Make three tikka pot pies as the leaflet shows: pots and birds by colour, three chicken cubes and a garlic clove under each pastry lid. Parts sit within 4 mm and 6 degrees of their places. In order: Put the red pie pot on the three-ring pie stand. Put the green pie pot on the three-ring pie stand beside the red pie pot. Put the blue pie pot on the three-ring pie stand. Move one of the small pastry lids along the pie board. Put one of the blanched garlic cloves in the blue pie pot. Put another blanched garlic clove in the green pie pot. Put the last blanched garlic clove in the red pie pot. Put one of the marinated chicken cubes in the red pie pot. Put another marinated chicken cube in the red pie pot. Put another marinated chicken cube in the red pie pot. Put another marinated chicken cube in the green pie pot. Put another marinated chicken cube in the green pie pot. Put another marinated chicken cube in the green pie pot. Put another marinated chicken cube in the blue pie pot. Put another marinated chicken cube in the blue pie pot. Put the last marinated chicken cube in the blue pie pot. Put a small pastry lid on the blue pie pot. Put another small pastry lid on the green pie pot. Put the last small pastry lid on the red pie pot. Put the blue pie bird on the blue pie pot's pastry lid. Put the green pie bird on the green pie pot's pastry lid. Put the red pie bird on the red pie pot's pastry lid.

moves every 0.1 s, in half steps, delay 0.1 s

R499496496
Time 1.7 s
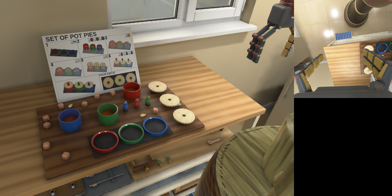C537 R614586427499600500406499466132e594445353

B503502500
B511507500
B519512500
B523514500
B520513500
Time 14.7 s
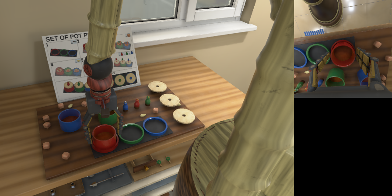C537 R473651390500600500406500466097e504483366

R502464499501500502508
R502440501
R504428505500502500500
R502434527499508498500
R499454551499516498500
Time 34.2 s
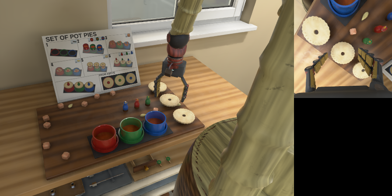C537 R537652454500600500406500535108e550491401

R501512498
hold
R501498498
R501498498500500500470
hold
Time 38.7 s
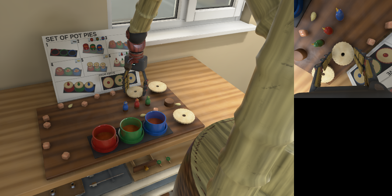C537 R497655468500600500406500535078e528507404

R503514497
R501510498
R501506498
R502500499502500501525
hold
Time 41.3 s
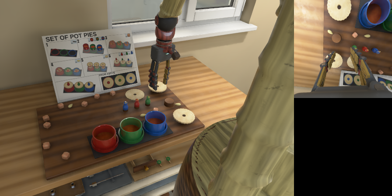C537 R527637459499600500424500435052e546484397

R584528473499414498500
R572538476499424498500
R556546479499440498500
R534540488501464498500
R515528493501484498500
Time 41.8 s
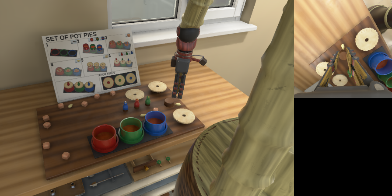C537 R546646453499600500486500401027e556486400

R503512497
hold
hold
hold
hold
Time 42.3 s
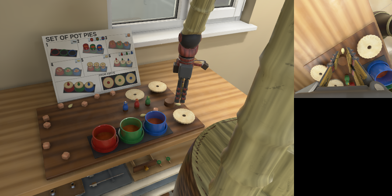C537 R548650453500600500493500400027e557489401

R499498498
hold
hold
hold
R501496498
hold
R499496498
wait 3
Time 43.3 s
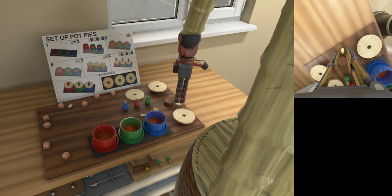C537 R548650453500600500493500400027e557489401

R501504498
R501510498500498500500
R501520498
R502524499
R501526498
R500520500
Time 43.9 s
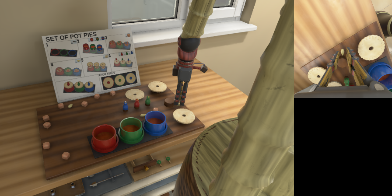C537 R548655452501600500494500400027e557492403

R501514496
R501504498
hold
R499496498501500502485
hold
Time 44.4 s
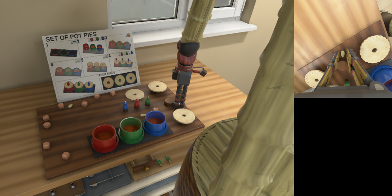C537 R548658453501600500494500400027e556495404

hold
hold
hold
hold
hold
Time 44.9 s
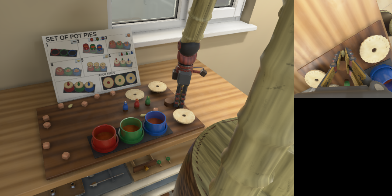C537 R548658453500600500494500400014e557495404

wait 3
R500498500
hold
hold
R500482500
R499464498
R496444495500506500500
R494434487500516500500
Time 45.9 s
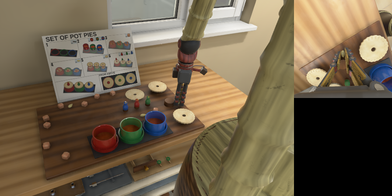C537 R548655453500600500494500400014e557493403

R487434479500536500500
R479444467500556500500
R471460459500574500500
R468472455498584501500
R467484454498586501500
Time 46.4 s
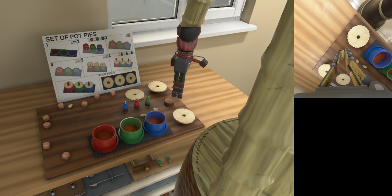C537 R544641447500600501455501410014e555480395

R469490453498586501500
R468496451501588502500
R469496453501588502500
R468498451499588502500
R469496453499588502500
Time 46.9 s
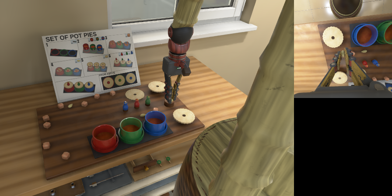C537 R535639434500600501405501470014e549475388

R470498455501588502500
R469498453501588502500
R469498453499588502500
R469496453499588502500
R470496457498584501500
